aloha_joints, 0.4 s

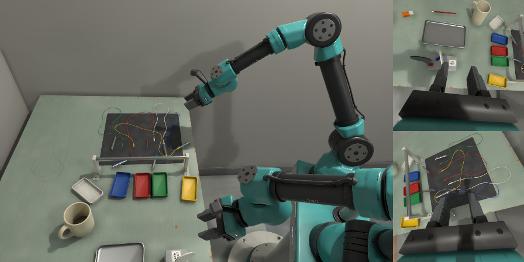R joints -4 31 104 36 0 126, 696 -214 186, 71 28 -65, 28 -95 -11, 40. L joints -2 7 130 77 -30 104, 482 320 236, 69 25 -68, 34 -94 0, 40. Camera 496 637 896, 12 -70 -71, -95 -28 12
[-0.032, 0.124, 2.264, 1.336, -0.528, 1.823, 0.43, -0.070, 0.549, 1.810, 0.623, -0.008, 2.201, 0.43]

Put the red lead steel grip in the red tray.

[-0.032, 0.124, 2.265, 1.335, -0.527, 1.824, 0.43, -0.128, 0.725, 1.566, 0.584, 0.190, 2.093, 0.43]
